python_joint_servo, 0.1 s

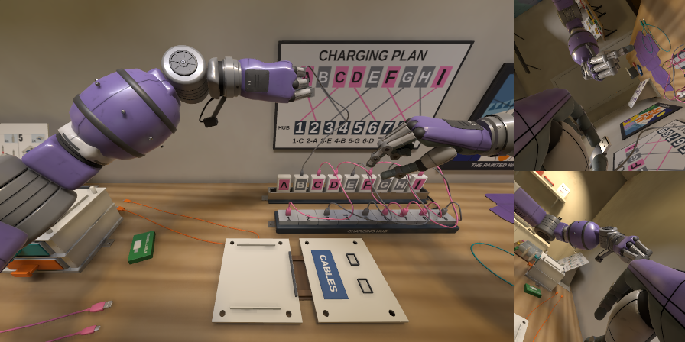R joints 135 79 -95 98 159 -58 -77, 494 -235 258, 24 55 -80, 16 79 59, 12, tips 15 28 125, 16 66 126, 6 43 74, -10 40 66. L joints 115 26 -59 84 124 -39 -124, 621 -91 377, 74 -67 -9, 67 74 -3, 4, tips 18 -33 106, 18 -59 108, 7 -45 64, -10 -43 57. Torso joints 340. Base. Head 0 33. Camera 200 0 441, 84 0 -54, 0 -100 0
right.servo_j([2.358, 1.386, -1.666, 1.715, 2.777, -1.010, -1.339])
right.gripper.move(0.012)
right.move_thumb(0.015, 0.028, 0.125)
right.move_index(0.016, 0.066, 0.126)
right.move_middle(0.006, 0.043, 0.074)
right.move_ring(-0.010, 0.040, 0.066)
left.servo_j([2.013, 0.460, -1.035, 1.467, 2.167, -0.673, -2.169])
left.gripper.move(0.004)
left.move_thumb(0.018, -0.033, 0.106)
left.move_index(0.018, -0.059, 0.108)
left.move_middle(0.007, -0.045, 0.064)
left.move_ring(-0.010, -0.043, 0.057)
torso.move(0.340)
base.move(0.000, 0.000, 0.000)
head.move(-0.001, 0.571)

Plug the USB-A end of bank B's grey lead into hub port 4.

right.servo_j([2.112, 1.331, -1.429, 1.610, 2.857, -1.155, -1.406])
right.move_index(0.015, 0.067, 0.126)
right.move_ring(-0.010, 0.040, 0.067)
left.servo_j([1.959, 0.465, -1.030, 1.485, 2.247, -0.722, -2.228])
left.gripper.move(0.000)
left.move_thumb(0.018, -0.037, 0.104)
left.move_index(0.019, -0.055, 0.106)
torso.move(0.342)
